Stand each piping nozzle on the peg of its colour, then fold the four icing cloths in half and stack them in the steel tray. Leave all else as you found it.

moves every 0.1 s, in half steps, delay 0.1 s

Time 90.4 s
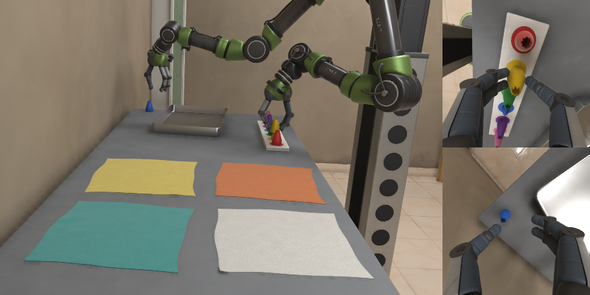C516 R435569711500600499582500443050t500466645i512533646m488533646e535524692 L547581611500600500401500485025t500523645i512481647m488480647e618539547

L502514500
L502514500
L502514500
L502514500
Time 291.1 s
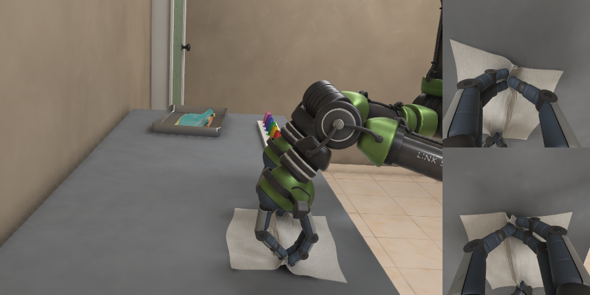C516 R534590466500600500600500495000t500489643i512508643m488499645e627546504 L527590417499600500400499494000t500495640i512480645m488481645e626546388

R500424500 L504424500
R500416502 L504416500
R500408502 L504408500
R498402502 L504402500
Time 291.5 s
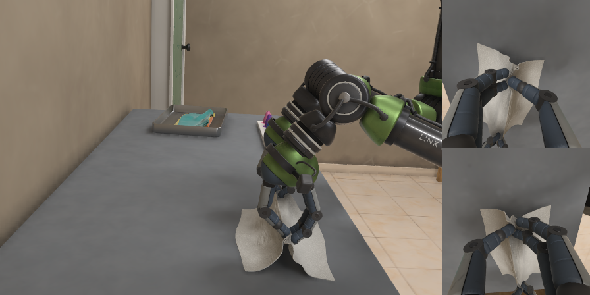C516 R533579465500600500600500495000t500489643i512508642m488499645e625546503 L527579417498600500400498494000t500495640i512480645m488481645e624546389

R496398500 L502398500500500502500
R490400502500500502500 L496398500
R470410504500502504500 L476408502500500504500
R448424507 L452424505
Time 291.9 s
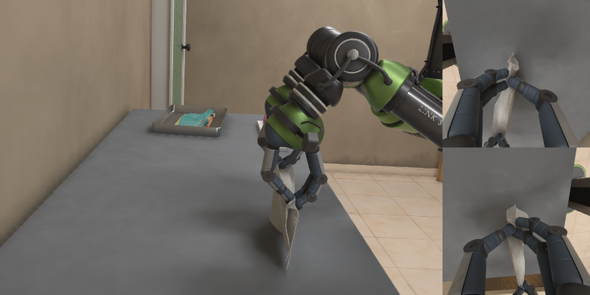C516 R533563466500600500600500495000t500489643i512508642m488499645e619546500 L527563417498600500400498494000t500495640i512480645m488481645e619546391

R422448509500502504500 L428448507500502504500
R408468509500500504500 L412468507500502504500
R400482511500500506500 L404482509
R398486511 L402486509500500504500
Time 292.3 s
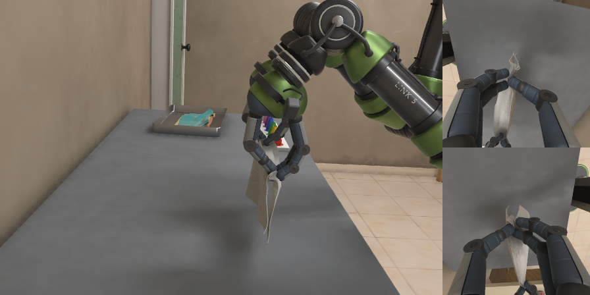C516 R522553467498600500600502494000t500489643i512507642m488499645e607544495 L518553418496600500400496495000t500495640i512480645m488481645e606545395

R396488512500502506500 L402488509500500506500
R396488512500502506500 L402488509
R396490512500502506500 L402490509500502506500
R396490512500500506500 L402490509500502506500
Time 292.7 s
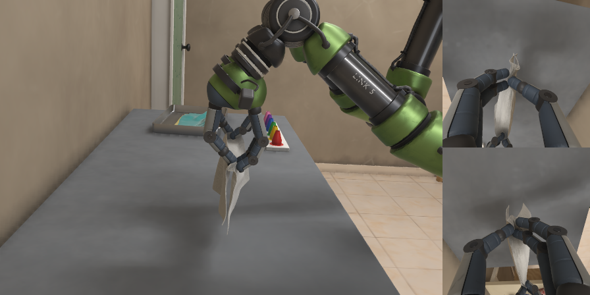C516 R505551468495600500600505494000t500489643i512507642m488499645e595541492 L502551420494600500400494495000t500495640i512480645m488481645e593541399

R396490512500500506500 L402490509500502506500
R396490512500500508500 L402490509500500506500
R396490511 L402490509500500506500
R398490511500502508500 L402490509500500506500
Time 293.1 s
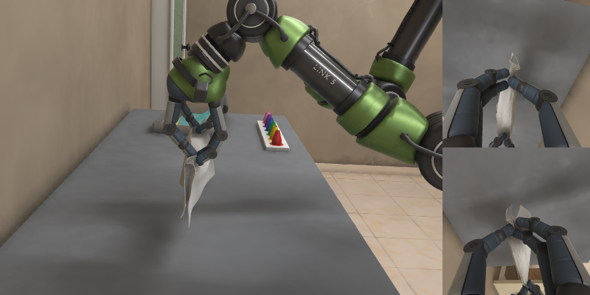C516 R488549470493600500600507493000t500489643i512507642m488499645e583537490 L485549422492600500400492496000t500495640i512480645m488481645e581537402

R402490511 L406490509500500508500
R406490509500502506500 L410490509
R414492509500500506500 L418492509500502506500
R422492509500500506500 L426492507
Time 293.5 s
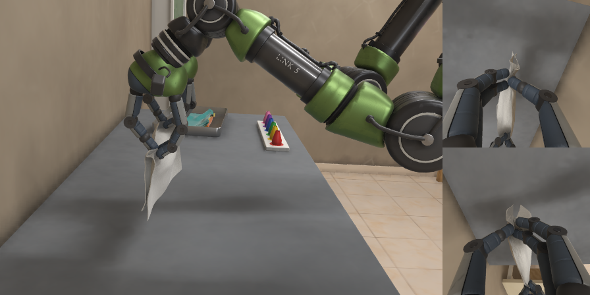C516 R472548472490600500599510493000t500489643i512507642m488499645e571530489 L470548423489599500401489496000t500495640i512480645m488481645e570530404

R434494507 L438494505500502504500
R446494507 L450494505500500504500
R460496505500502504500 L464496503500500504500
R474496504 L476498502
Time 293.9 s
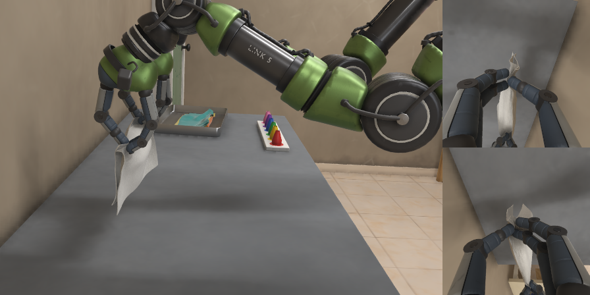C516 R460547473488599500599512493000t500489643i512507642m488499645e563524488 L459547425487599500401487497000t500495640i512480645m488481645e562524405

L488498500
hold
R500500500
hold
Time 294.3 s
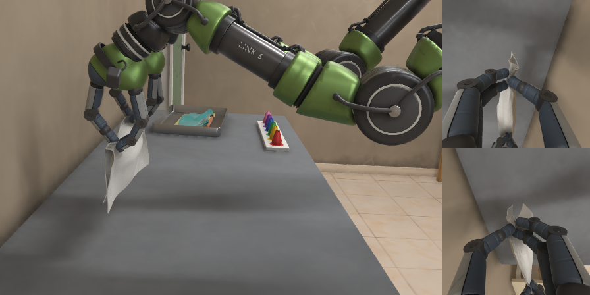C516 R456546473487599500599513492000t500489643i512507642m488499646e561522488 L455546425486599500401486497000t500495640i512480645m488481645e560522406

hold
hold
hold
hold
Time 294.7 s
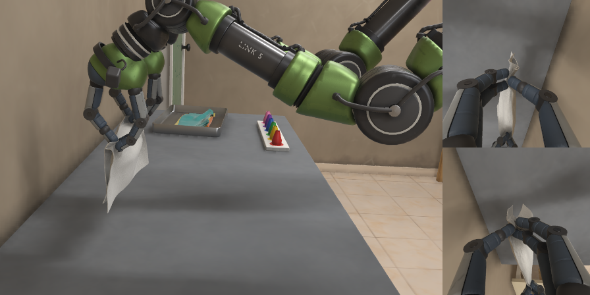C516 R456546473487599500599513492000t500489643i512507642m488499646e561522488 L455546425486599500401486497000t500495640i512480645m488481645e560522406

hold
hold
B500499500
B500495500
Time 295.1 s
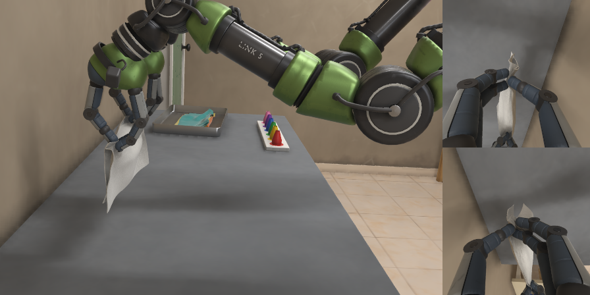C516 R456546473487599500599513492000t500489643i512507642m488499646e561522488 L455546425486599500401486497000t500495640i512480645m488481645e560522406

B501490500
B501484500
B501478499
B502472499
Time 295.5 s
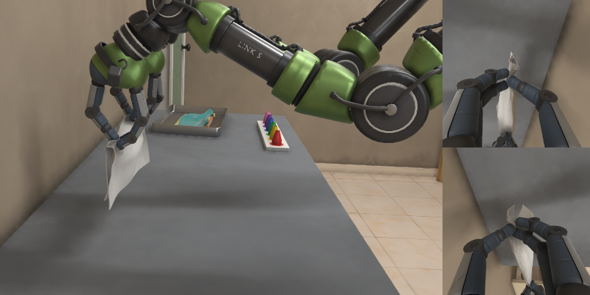C516 R456546477487599500599513492000t500489643i512507642m488499646e561522492 L455546429486599501401486497000t500495640i512480645m488481645e559522409

B502468499
B502463499
B502458499
B503454499
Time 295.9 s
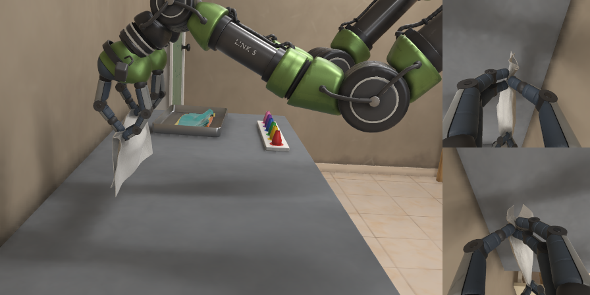C516 R455546493487599500599513492000t500489643i512507642m488499646e560522505 L454546444486599501401486497000t500495640i512480645m488481645e559522423

B504450499
B504445498
B504441498
B504438498
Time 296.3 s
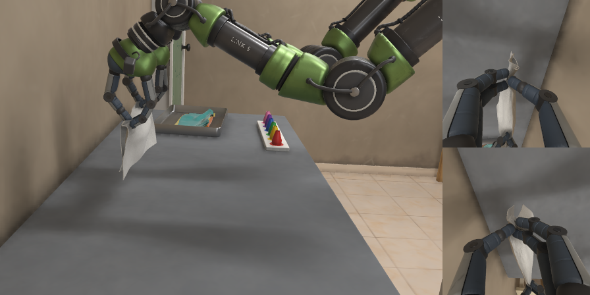C516 R454546515487599500599513492000t500489643i512507642m488499646e559522527 L453546467486599501401486497000t500495640i512480645m488481645e558522444

B504436498
B504433498
B504431498
B504428498
